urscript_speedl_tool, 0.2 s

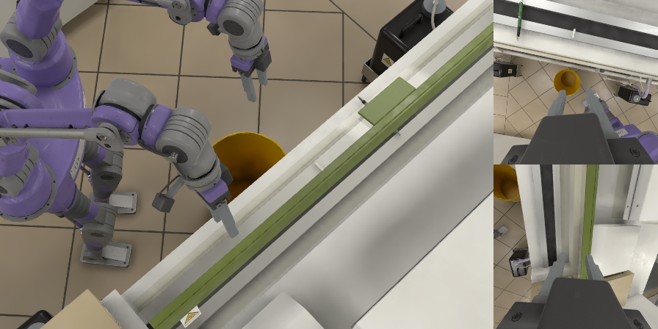R -50 1218 395, 23 93 -28, 58 -36 -73, 36. L 10 1354 740, 13 98 -12, -52 -3 -86, 36. Camera 2540, -1 92 38, 100 1 0

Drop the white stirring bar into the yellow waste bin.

speedl(in_tool([-0.003, 0.098, 0.066, -0.12, 0.04, -0.22]), a=5) # right
rq_move(140) # right
speedl(in_tool([0.154, -0.013, 0.169, -0.03, 0.13, 0.32]), a=5) # left
rq_move(139) # left
